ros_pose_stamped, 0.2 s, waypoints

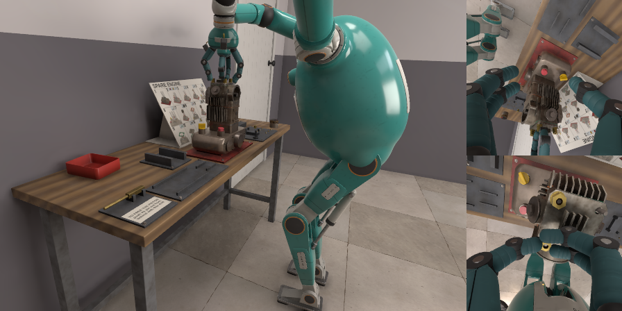R 419 135 975, 0 0 -100, 29 -96 0, 2, tips 0 -11 130, 12 3 128, -12 13 131. L 327 326 1002, 11 -24 -97, 91 42 0, 63, tips 0 41 145, 12 -39 147, -12 -39 147. Base. Camera -89 1158 1063, 38 -86 -33, -91 -42 4
right_pose: {position: {x: 0.4186, y: 0.1347, z: 0.9755}, orientation: {x: -0.990, y: -0.144, z: 0.001, w: 0.002}}
right_gripper: {position: 0.0020}
right_thumb: {thumb_x: 0.0000, thumb_y: -0.0108, thumb_z: 0.1297}
right_index: {index_x: 0.0115, index_y: 0.0033, index_z: 0.1279}
right_middle: {middle_x: -0.0115, middle_y: 0.0133, middle_z: 0.1312}
left_pose: {position: {x: 0.3267, y: 0.3259, z: 1.0024}, orientation: {x: 0.534, y: 0.835, z: -0.070, w: 0.112}}
left_gripper: {position: 0.0628}
left_thumb: {thumb_x: 0.0000, thumb_y: 0.0406, thumb_z: 0.1455}
left_index: {index_x: 0.0115, index_y: -0.0394, index_z: 0.1467}
left_middle: {middle_x: -0.0115, middle_y: -0.0391, middle_z: 0.1466}
base: {forward: 0.0000, left: 0.0000, turn_left: 0.000}

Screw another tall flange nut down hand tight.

right_pose: {position: {x: 0.4191, y: 0.1333, z: 0.9755}, orientation: {x: -0.996, y: -0.088, z: 0.001, w: 0.002}}
right_gripper: {position: 0.0000}
right_thumb: {thumb_x: 0.0000, thumb_y: -0.0052, thumb_z: 0.1264}
right_index: {index_x: 0.0115, index_y: 0.0037, index_z: 0.1275}
right_middle: {middle_x: -0.0115, middle_y: 0.0071, middle_z: 0.1278}
left_pose: {position: {x: 0.3268, y: 0.3255, z: 1.0027}, orientation: {x: 0.534, y: 0.835, z: -0.070, w: 0.112}}
left_gripper: {position: 0.0633}
left_thumb: {thumb_x: 0.0000, thumb_y: 0.0407, thumb_z: 0.1455}
left_index: {index_x: 0.0115, index_y: -0.0400, index_z: 0.1467}
left_middle: {middle_x: -0.0115, middle_y: -0.0393, middle_z: 0.1466}
base: {forward: 0.0001, left: 0.0000, turn_left: 0.000}
